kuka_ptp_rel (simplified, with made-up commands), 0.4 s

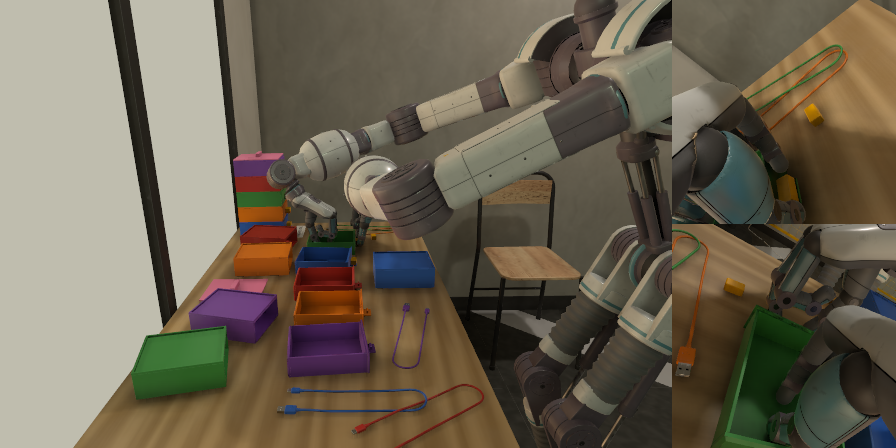R joints 85 42 -82 66 99 -105 -142, 677 -358 24, -1 -1 -100, -97 24 1, 3, tips 22 41 153, 24 75 155, 9 54 93. L joints 83 3 -92 87 55 -47 2, 559 -357 39, 12 -3 -99, -9 100 -4, 19, tips 22 -31 153, 23 -85 155, 9 -54 91. Torso joints 499. Base. Camera 591 970 509, 3 -95 -31, -100 -2 -3

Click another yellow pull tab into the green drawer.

R: GRIP(7.2)
L: PTP_REL {A1 1.32, A2 1.93, A3 0.00, A4 4.25, A5 -2.99, A6 -2.63, A7 1.65}
L: GRIP(18.1)
L: SET_middle({middle_x -1.0, middle_y -0.5, middle_z 1.2})
